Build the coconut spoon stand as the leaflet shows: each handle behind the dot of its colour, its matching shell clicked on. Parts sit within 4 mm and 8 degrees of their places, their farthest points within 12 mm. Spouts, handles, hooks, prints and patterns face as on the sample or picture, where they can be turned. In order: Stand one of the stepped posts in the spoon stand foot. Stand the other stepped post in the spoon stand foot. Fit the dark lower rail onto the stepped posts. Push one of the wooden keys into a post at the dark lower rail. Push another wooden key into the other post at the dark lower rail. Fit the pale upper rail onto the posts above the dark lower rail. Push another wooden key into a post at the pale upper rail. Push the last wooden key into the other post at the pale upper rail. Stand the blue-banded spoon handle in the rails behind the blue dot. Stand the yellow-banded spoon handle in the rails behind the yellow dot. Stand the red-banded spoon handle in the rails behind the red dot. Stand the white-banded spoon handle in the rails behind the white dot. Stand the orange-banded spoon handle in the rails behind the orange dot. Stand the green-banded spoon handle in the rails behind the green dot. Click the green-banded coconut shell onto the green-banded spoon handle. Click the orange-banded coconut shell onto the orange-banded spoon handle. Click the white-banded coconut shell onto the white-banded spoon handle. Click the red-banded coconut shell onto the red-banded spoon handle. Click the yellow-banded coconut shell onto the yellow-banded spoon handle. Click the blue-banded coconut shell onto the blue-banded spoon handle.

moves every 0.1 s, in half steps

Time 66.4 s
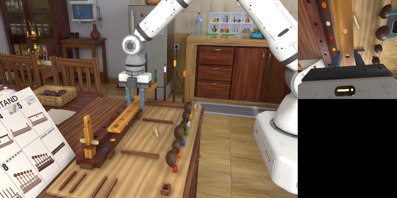C522 R485594469500600498596499473040e557478447

R468444555
R478464536
R491482516
hold
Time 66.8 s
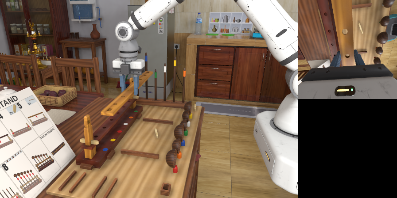C522 R480585477501600499596499473040e556479450

hold
hold
R500500500
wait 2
R500500500
hold
R500500500
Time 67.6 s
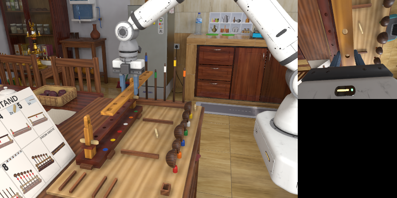C522 R480585477501600499596499473040e556479450

hold
hold
R483500505
R463500509
R435504517
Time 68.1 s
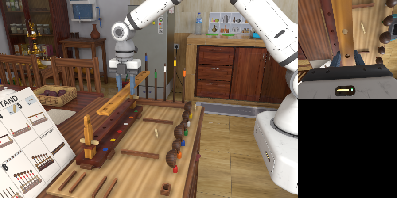C522 R475586478501600499596499473040e554481451

R418504522
R425508521
R444512515
R468520509
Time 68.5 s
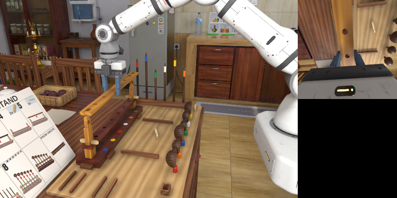C522 R461588482501600499596499473040e544492454

R483530505
R494542502
R500548500
R503548500
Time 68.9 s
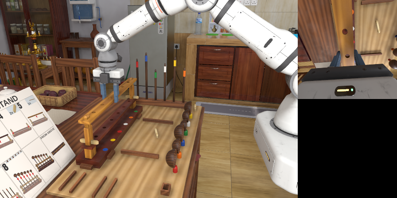C522 R460597482501600499596499473040e540497455

R501538501
R501522501
hold
hold
R500500500500500500510
